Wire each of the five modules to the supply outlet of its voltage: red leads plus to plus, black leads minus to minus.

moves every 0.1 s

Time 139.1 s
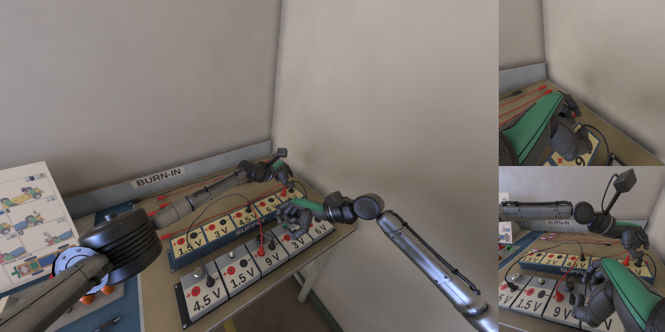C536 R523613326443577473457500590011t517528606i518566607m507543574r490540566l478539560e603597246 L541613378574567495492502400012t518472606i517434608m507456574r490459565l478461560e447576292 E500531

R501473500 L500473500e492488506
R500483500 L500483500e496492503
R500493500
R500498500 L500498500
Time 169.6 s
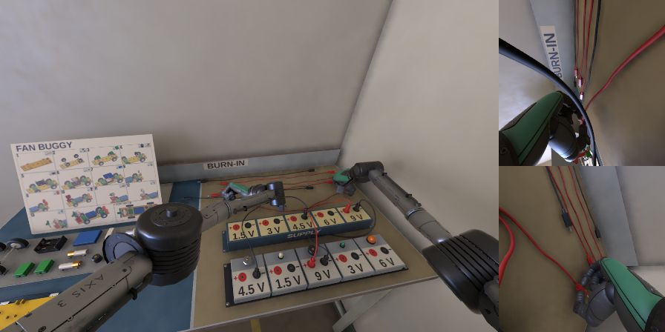C536 R600641390542591506458513590002t518533606i518557608m507544574r490540565l478539559e588579284 L477633360424559473533500406002t518466607i519443608m506455563r490457556l478459552e470572290 E500531

Rt501506497m500500497r500500497
Rm500500497r500500497l501501497
Rt500503498i501496498m500500497r500500497
Rt500502499i501498499m500500497r500500497l500500498
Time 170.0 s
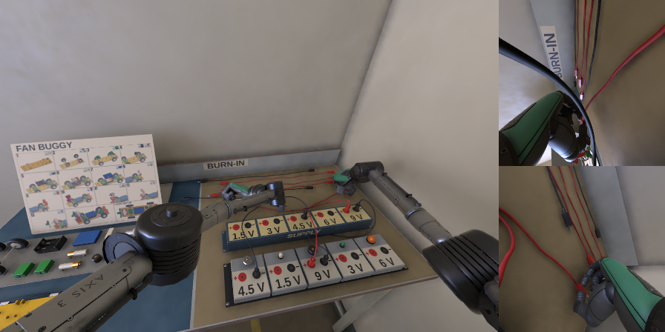C536 R600641390542591506458513590002t518534606i518557608m507544570r490540561l479540555e588579284 L477633360424559473533500406002t518466607i519443608m506455563r490457556l478459552e470572290 E500531

Rm500500497r500500497l500500498
R500500500500500499500i500497499m500500497r500501498
R500500500503499494500t500503498i500496498m500500497l500501498
R499501499507498488500t500502499i500497499m500500497r499501499
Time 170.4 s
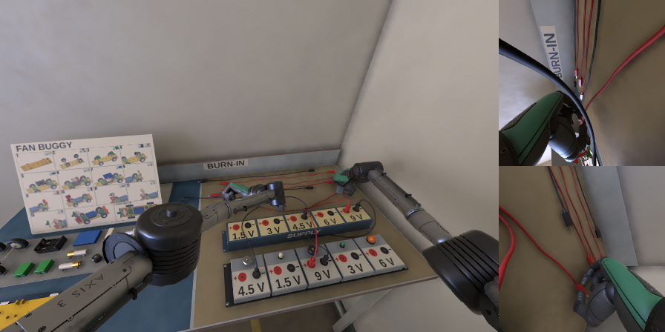C536 R600641390545589508458513590002t518534606i518557608m507544566r491541559l479540553e589580283 L477633360424559473533500406002t518466607i519443608m506455563r490457556l478459552e470572290 E500531

R499501499509498484500m500501498r499501499l500501499
R498501499510498484500t500503498i501496498
R498502499511498484500t500504498i501495497r500501499l500501499
R498502499513498485500r500501499
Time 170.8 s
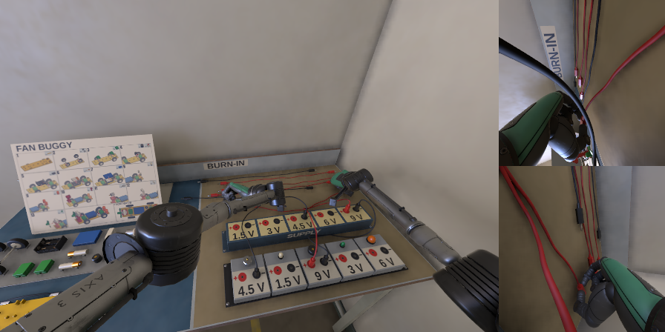C536 R600640391562576521458509591002t517534606i519557608m507545564r490542557l478541552e592585277 L477633360424559473533500406002t518466607i519443608m506455563r490457556l478459552e470572290 E500531

R498502499514498486500t501505497i501494497m500500499r500501499
R498502499514499487500t501506497i501493497r500501499e501512488
R498502499509499491500
hold
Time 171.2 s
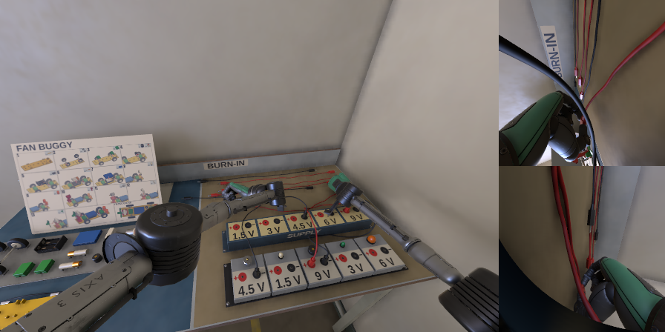C536 R600640391573559534458500591002t517534606i518557608m507545563r490543556l478542551e593589273 L477633360424559473533500406002t518466607i519443608m506455563r490457556l478459552e470572290 E500531

hold
R501502500
Rt502508496i502491495
R500500500t503515491i503485490m500500501r500500501
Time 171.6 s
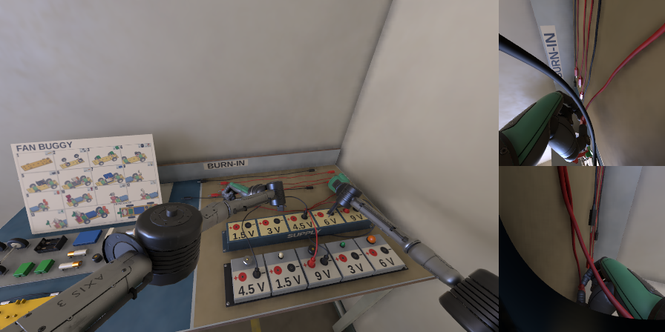C536 R600640391573559534457500591002t517534606i518557608m507545563r490543556l478542551e593589272 L477633360424559473533500406002t518466607i519443608m506455563r490457556l478459552e470572290 E500531

R500498500t503520487i504481486
R499495499i504481486r500500499
R498491499t503521488i504480487m500500499
R498486499t502517491i503484490m500501498r500501498l500500499
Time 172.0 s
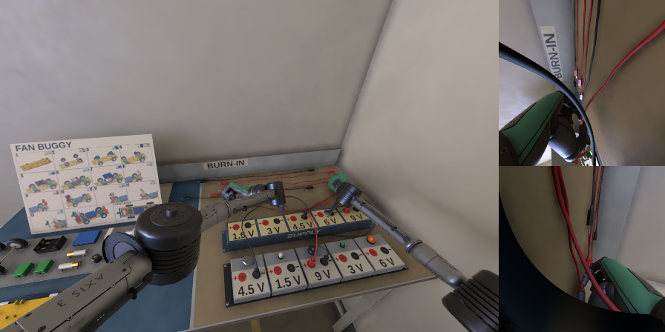C536 R599638390573559534458500591001t518534606i519557608m507545563r490543556l478542551e594589272 L477633360424559473533500406002t518466607i519443608m506455563r490457556l478459552e469571290 E500531

R497483499t501512493i502488493l500501499
R498487499t501511494i502490494
R499494500
Ri498490493m500500501
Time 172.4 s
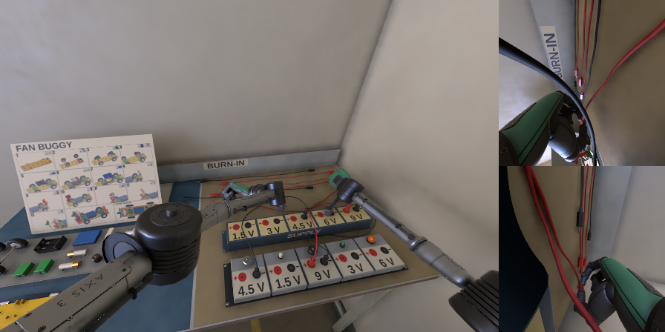C536 R599634390573559534458500591001t517535606i521556608m507546562r490543555l478543550e596588271 L477633360424559473533500406002t518466607i519443608m506455563r490457556l478459552e469571290 E500531

hold
hold
hold
hold
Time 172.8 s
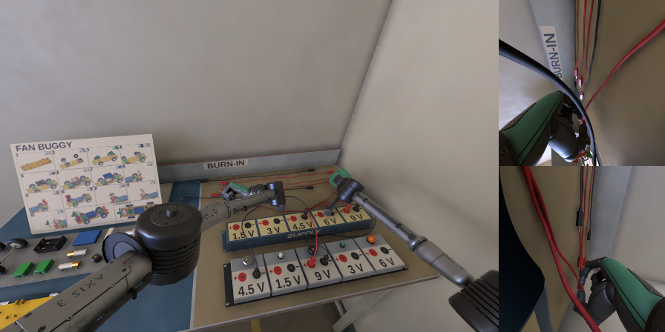C536 R599633390573559534458500591001t518535606i523556608m507546563r490543555l478543550e595588271 L477633360424559473533500406002t518466607i519443608m506455563r490457556l478459552e469571290 E500531

R498496499 L502496500
R496492498 L504492501
R495487497501501501500 L506487501
R495483496501502502500t503511495m500499500r500500501l501499501 L506483501500501498500
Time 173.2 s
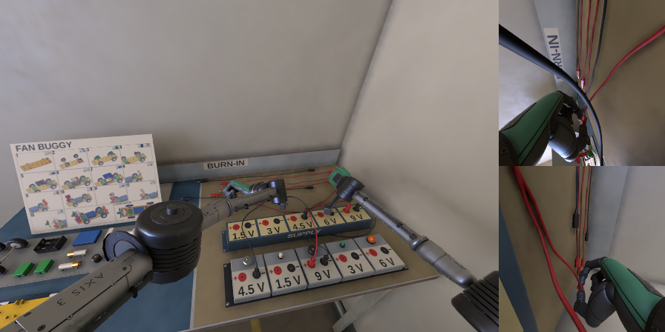C536 R598631390573559534458500591001t518535606i523556608m507546563r490543555l478543550e596588271 L478631360424559473533500406002t518466607i519443608m506455563r490457556l478459552e470570290 E500531

R494477495501503506500 L509477502501501495500
R492471492501505509500 L512472503501501491500
R492465489502507513500 L517466502501502488500
R494462486503508515500 L520462501501503486500
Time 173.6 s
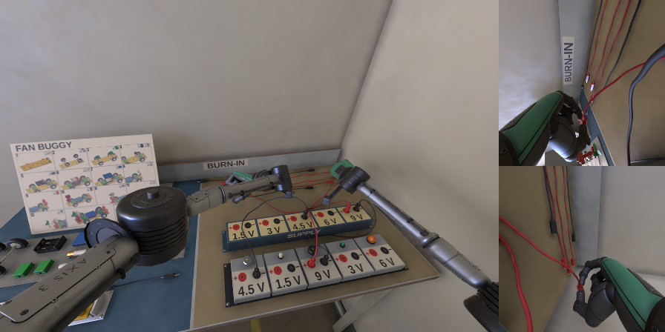C536 R595620386568567531464493593001t518535606i523556608m507545563r490543556l478542551e600586269 L483620361430568476531498405001t518466607i519443608m506455563r490457556l478459552e463565294 E500531

R496460484503508517500t503513493i498487492 L522460501502503485500
R497459482503509517500t503516491i498485490 L522460501502503485500t502489495i502511493l500499499e486477508
R498458481503509517500t503518490i500484489 L523459501501503484500e489469508
R498457481503509517500t503520488i503482488 L523458501501503484500t501488494i500512492e491468507
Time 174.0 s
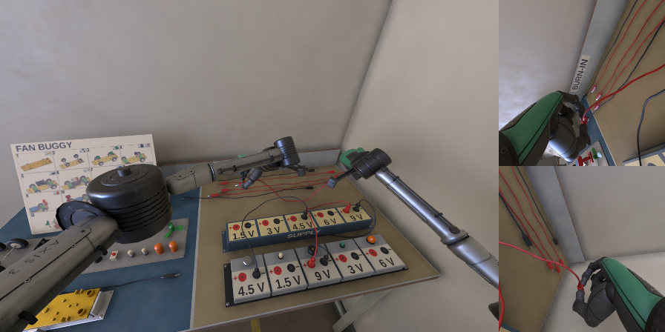C536 R593604379553580527478482596001t519534607i520556608m507545563r490543556l478542551e605584265 L493604362445582481525495403001t518466607i525444608m506455563r490457556l478458551e456556298 E500531

R498457481503509517500t503522486i503480486 L524458500501503484500t502486492i497514490e494474505
R498458481503509517500t503523484i505480485 L524459500501503485500t502489494i498511493
R499461482503509517500e508493496 L523461500501503485500i502511493
R499464484503508517500t502523485e507493498 L521465501502502485500i502510494
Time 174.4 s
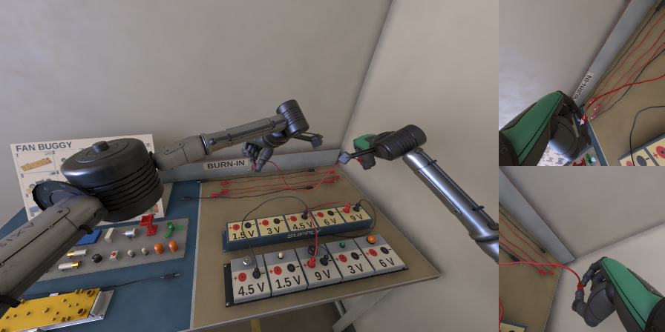C536 R592588371536590525496475597001t521535607i518556608m507545563r490543556l478542551e608582263 L503588362463592485519492402002t519466607i519444608m506455563r490457556l478458551e454547299 E500531

R498469486503508517500 L517470501502502485500t500489494
R499474489503508516500t501521486i504481487 L514475500501503485500
R499481492502507514500t501518489i504484490r499500499 L510481500501503487500
R499487494502506511500t500514492i502488493m500501499l500501499 L507488500501502490500
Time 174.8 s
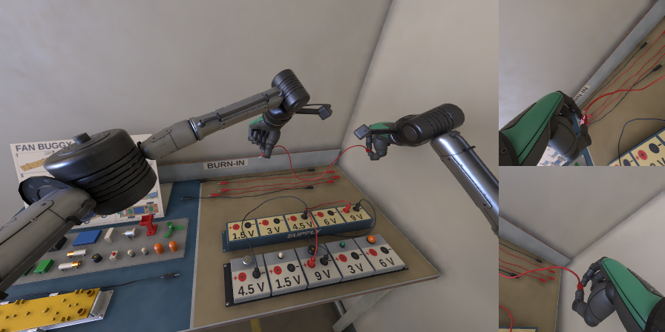C536 R590577366517595526512472595001t521535607i518556608m507545563r490543556l478542551e609581263 L510577363482598489514491401002t519466607i519444608m506455563r490457556l478458551e451544299 E500531

R500493497t500511494i502490494 L503494500501501494500
R500498499500501502500i500489493
Rl500499500
R500500500500500500500
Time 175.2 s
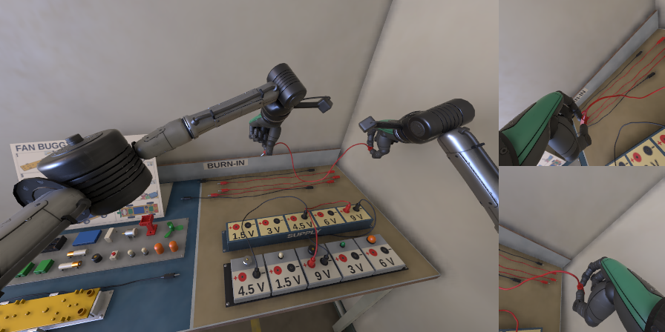C536 R590575366513596526516472595001t519535607i520557608m507546562r489543555l478542550e609581263 L511575363487599490512491401002t519466607i519444608m506455563r490457556l478458551e449544300 E500531

hold
hold
B498503494
L500500500 B495510479
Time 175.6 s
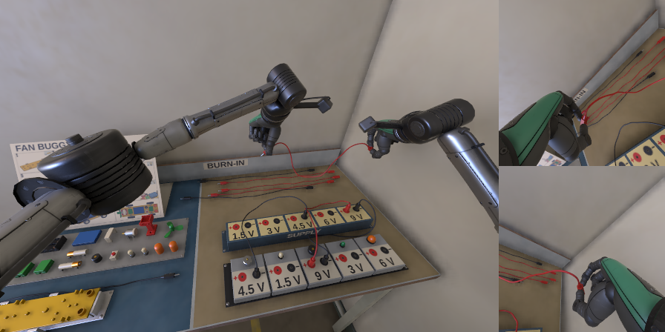C536 R590576366513596526516472595001t519535607i520557608m507546562r489543555l478542550e609581263 L511576363487599490513491401002t519466607i519444608m506455563r490457556l478458551e449544299 E500531

B490519460
B487525448
B486526447
B489521457
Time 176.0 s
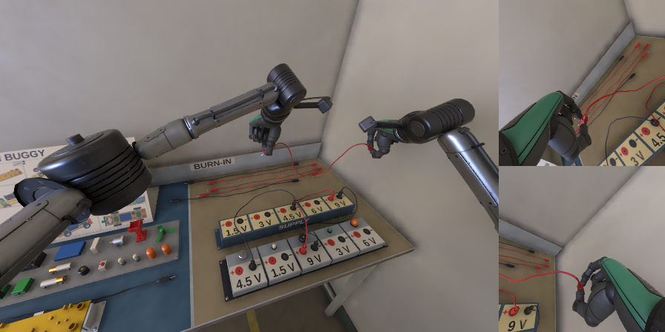C536 R590575366513596526516472595001t519535607i520557608m507546562r489543555l478542550e609581264 L511575363487599490513491401002t519466607i519444608m506455563r490457556l478458551e450545300 E500531

B494512475
hold
hold
hold
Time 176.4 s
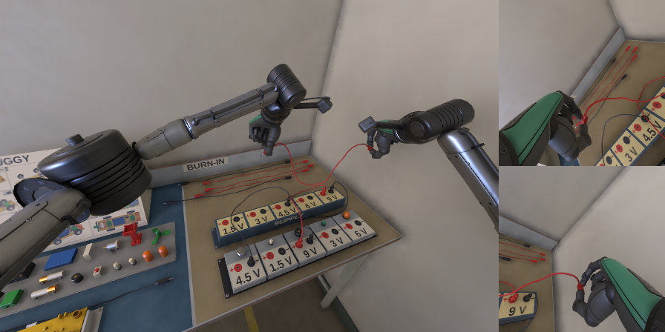C536 R590576366513596526516472595001t519535607i520557608m507546562r489543555l478542550e609581263 L511576363487599490513491401002t519466607i519444608m506455563r490457556l478458551e449544299 E500531

Lt499489494
hold
hold
hold
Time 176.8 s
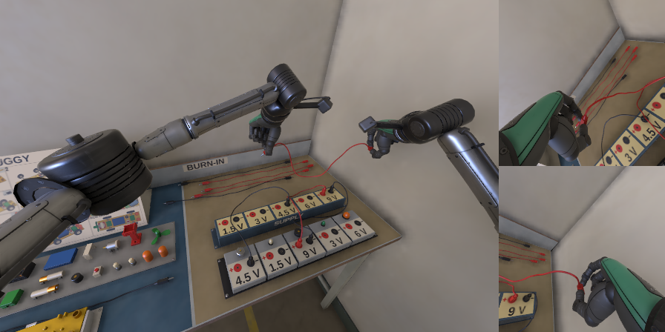C536 R590575366513596526516472595001t519535607i520557608m507546562r489543555l478542550e609581263 L511575363487599490513491401002t519466607i519444608m506455563r490457556l478458551e450545300 E500531

hold
hold
hold
hold
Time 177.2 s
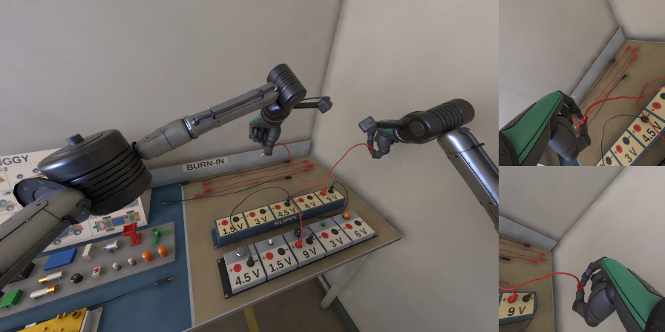C536 R590576366513596526516472595001t519535607i520557608m507546562r489543555l478542550e609581263 L511576363487599490513491401002t519466607i519444608m506455563r490457556l478458551e449545299 E500531

hold
R501501499501502504500 L503501501500501496500
R503502498502505509500 L508502503501502492500
R506503497503507513500 L513503505501502488500
